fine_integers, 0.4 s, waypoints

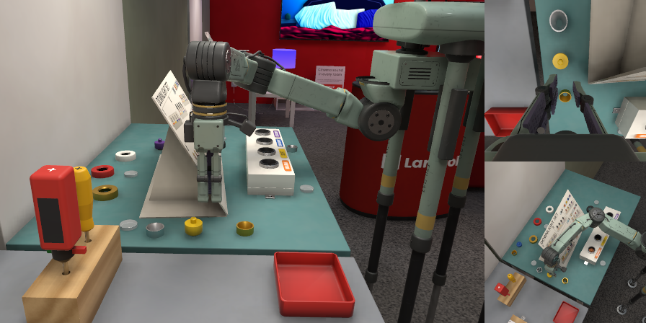R 660 360 96, -1 0 -100, 0 -100 0, 27. Base. Camera 607 1075 413, -1 -94 -34, -100 0 3
65958,36039,9563,31415,8,-125,2738,0,0,0

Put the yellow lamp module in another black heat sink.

68061,37288,9092,31415,4,66,2738,17,15,1
